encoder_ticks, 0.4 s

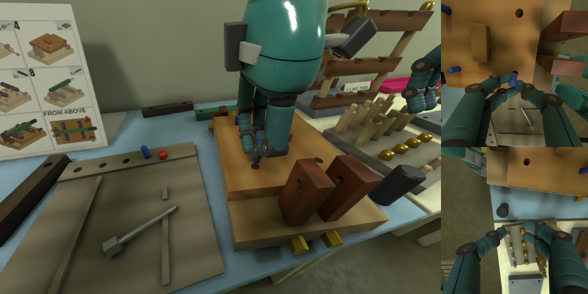R joints 96 89 -90 127 95 -73 40, 369 -292 159, 5 0 -100, 95 30 4, 27, tips 0 -22 146, 12 22 147, -12 22 146. L joints 93 27 -78 109 -101 85 -71, 351 -50 114, 10 -4 -99, -99 -14 -9, 0, tips 0 8 145, 12 -13 148, -12 -1 143. Torso joints 479. Base. Head 0 40. Camera 193 0 243, 77 0 -64, 0 -100 0
3138,3058,1024,3491,3125,1223,2503,27,0,-22,146,12,22,147,-12,22,146,3107,2357,1162,3291,900,3011,1244,0,0,8,145,12,-13,148,-12,-1,143,479,0,0,2048,2047,2503

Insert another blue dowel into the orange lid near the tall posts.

3138,3058,1024,3491,3125,1223,2503,28,0,-23,146,12,21,147,-12,22,147,3102,2358,1161,3288,900,3007,1236,0,0,-4,138,12,8,137,-12,5,140,480,0,0,2048,2049,2503
